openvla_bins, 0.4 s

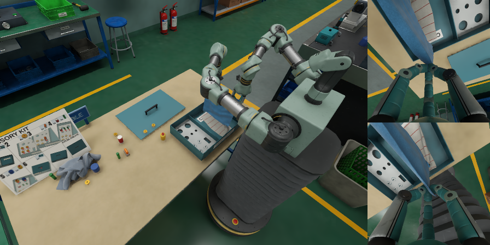R 328 -123 1142, -5 64 77, 93 31 -19, 0, tips 0 -8 148, 9 5 150, -5 1 147. L 182 -248 1234, -6 64 77, -66 55 -51, 0, tips 0 4 148, 5 -6 147, -10 -5 148. Base. Camera 1062, 5 -64 -77

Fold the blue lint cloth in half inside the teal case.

113 149 131 128 128 128 12 128 128 128 128 128 128 128 128 128 112 149 130 128 128 128 8 128 128 128 128 128 128 128 128 128 128 128 128
